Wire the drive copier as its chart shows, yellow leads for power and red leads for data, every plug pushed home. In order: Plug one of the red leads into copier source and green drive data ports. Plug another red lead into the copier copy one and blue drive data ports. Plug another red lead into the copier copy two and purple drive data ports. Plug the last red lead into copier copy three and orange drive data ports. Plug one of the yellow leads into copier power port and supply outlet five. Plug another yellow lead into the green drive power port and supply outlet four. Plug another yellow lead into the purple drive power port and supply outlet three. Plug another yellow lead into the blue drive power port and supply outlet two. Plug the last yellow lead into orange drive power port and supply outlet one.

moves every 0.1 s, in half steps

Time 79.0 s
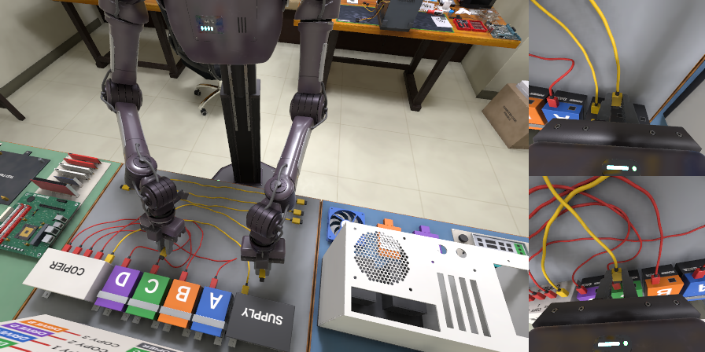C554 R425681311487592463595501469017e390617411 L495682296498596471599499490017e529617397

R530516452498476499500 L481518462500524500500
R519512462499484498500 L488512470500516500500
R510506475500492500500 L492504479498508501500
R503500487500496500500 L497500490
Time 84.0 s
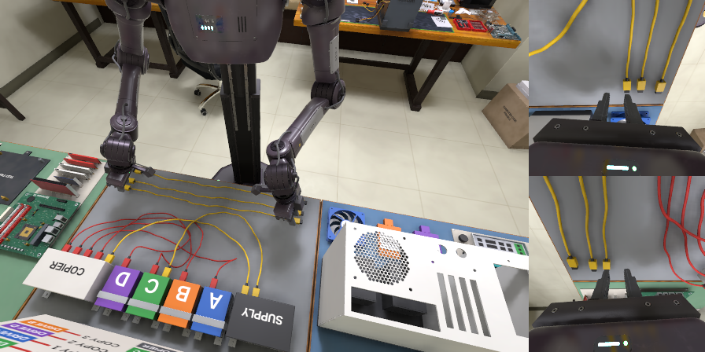C554 R373682370462592503492500400026e385613458 L522682339527596490534500594026e548621422

R476524534501520502500 L515528525500480500500
R490510515 L507512511500492500500
R497502505500502500500
R501500502
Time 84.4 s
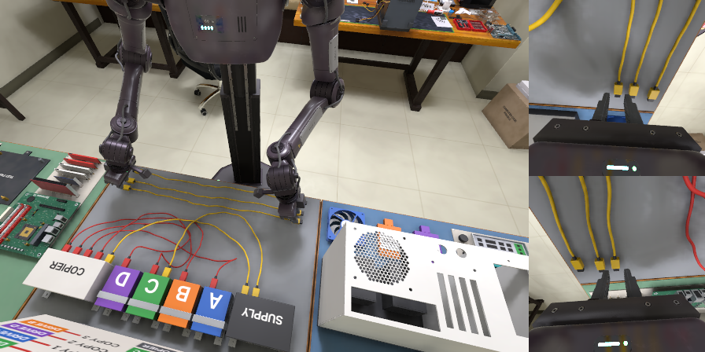C554 R368687376462592508480500402026e387613460 L524687343528596493522500598026e548622424

hold
hold
R502510501 L501512502500498500500
R502524501 L501524502
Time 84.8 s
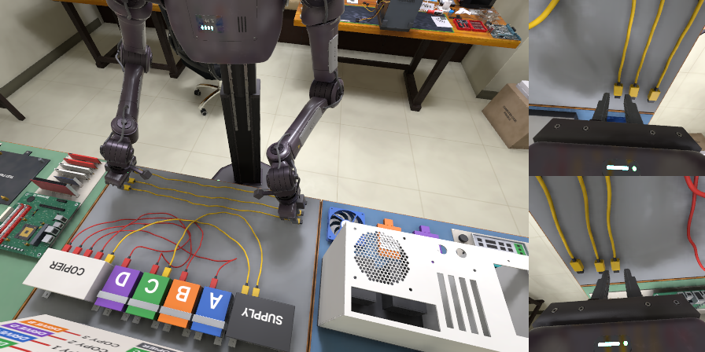C554 R369689376462592508480500402026e387613459 L524689343529596494521500598026e548622424

R501530502 L501530502
R501528502 L501530502
R503522503e492500494 L501522504
R503514503500500500474 L501514504500500500474
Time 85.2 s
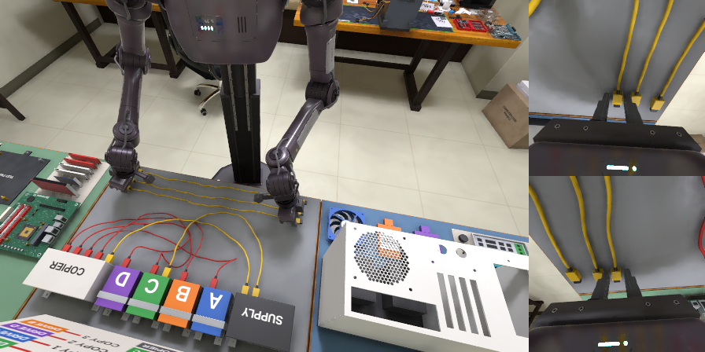C554 R369694377462592508480500402026e386613458 L524695343529596494521500598026e544623425

hold
L502500501
hold
hold
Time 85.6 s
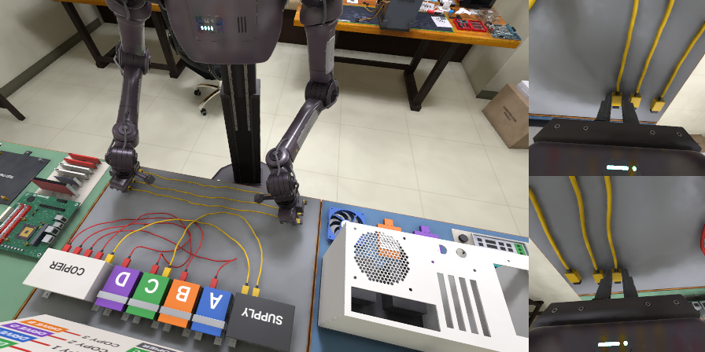C554 R369695377462592508480500402017e386613457 L524695343529596494521500598017e544623425

hold
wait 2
R502480501 L500480500
R505456496498496501500 L499456496500504500500
R516432477498482501500 L493432481500518500500
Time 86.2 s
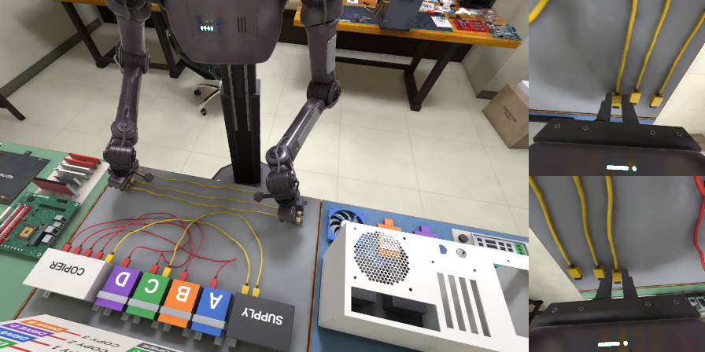C554 R369690376462592507481500402017e386613459 L524691343529596494522500597017e546622424

R530422457500468500500 L484422465500532500500
R542442434502454499500 L477440448500546500500
R551470420502444501500 L472470437500556500500
R553488415500440500500 L467490432501560502500
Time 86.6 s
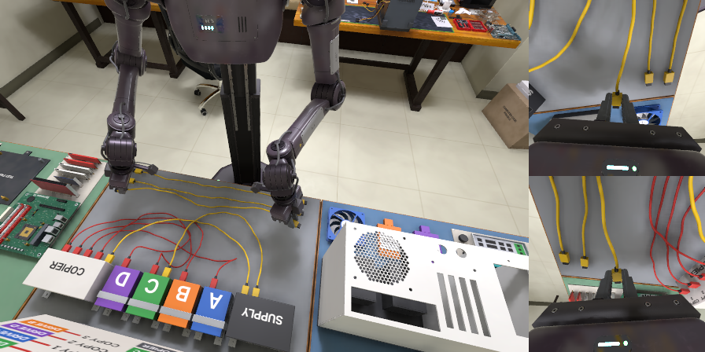C554 R377678363461592495514501401017e382613453 L519678332525596485553500585017e547621419

R553496415499438498500 L467496432501562502500
R554498417499438498500 L469498434498562501500
R554498417498438501500 L472498435498562501500
R556498416498438501500 L470498436498562501500e470494465
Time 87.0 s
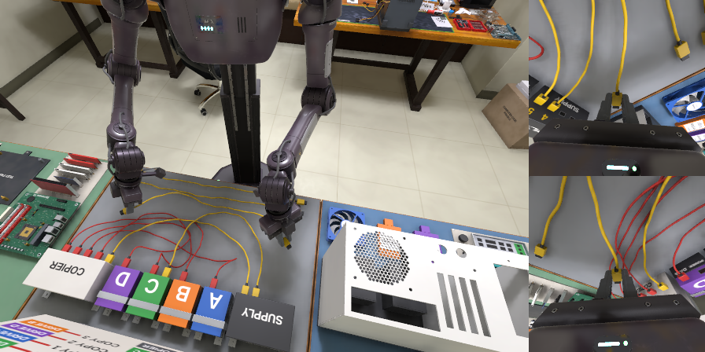C554 R389678343467592478558501418017e381615441 L512678317515596475586499551017e539622414

R554498417499440498500 L469498434498560501500e472490458
R552502419499442498500 L470500436501558502500e472488452
R550504424500446500500 L473504441501554502500e473486447
R541508431500452500500 L477510446498548501500
